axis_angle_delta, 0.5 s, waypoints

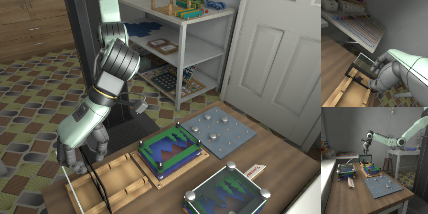R 677 -339 868, -1 0 -100, 3 -100 0, 27, tips 19 33 148, 31 79 150, 8 79 150, -13 48 80. Base. Camera 1057 -388 1304, -65 45 -61, 57 82 1

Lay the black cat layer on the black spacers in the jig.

position: 0.0 0.0 -1.2; rotation: -0.41 -0.89 0.19 0.2; gripper: 2.2; thumb: 0.0 0.4 0.0; index: 0.0 -0.3 0.0; middle: 0.0 -0.4 0.0; ring: 0.0 0.0 0.0
base: 0.0 0.0 0.0
